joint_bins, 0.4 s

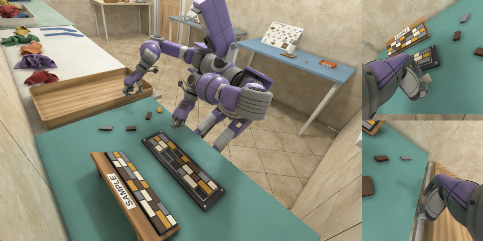R joints 131 65 -90 125 -117 75 -116, 517 -212 52, 0 0 -100, 100 1 0, 15, tips 17 26 106, 17 68 107, 7 44 74, -10 40 66. L joints 149 38 -107 138 72 -95 124, 426 112 45, -3 -1 -100, -90 -44 3, 9, tips 18 -30 107, 18 -62 108, 7 -45 63, -10 -43 56. Torso joints 295. Base. Camera 805 610 605, -47 -60 -64, -83 55 10

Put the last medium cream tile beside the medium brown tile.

127 128 128 128 127 127 128 41 128 128 128 128 128 128 128 128 128 128 128 128 131 197 119 103 117 175 7 0 128 128 128 128 128 128 128 128 128 128 128 128 129 128 128 128
